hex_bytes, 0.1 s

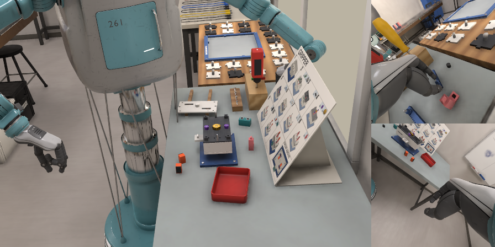R -409 647 909, 0 100 0, 98 0 -20, 10, tips 15 29 125, 15 64 125, 7 44 74. L 344 772 1535, 9 97 22, 93 0 -38, 11, tips 15 -28 125, 15 -66 126, 6 -43 74. Base. Camera 1599, -4 51 86, 100 9 0

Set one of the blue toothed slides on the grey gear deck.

800800800800800800E55800800800800800800800800800800800800800800800F747FF7D9800807824800800800800800800800
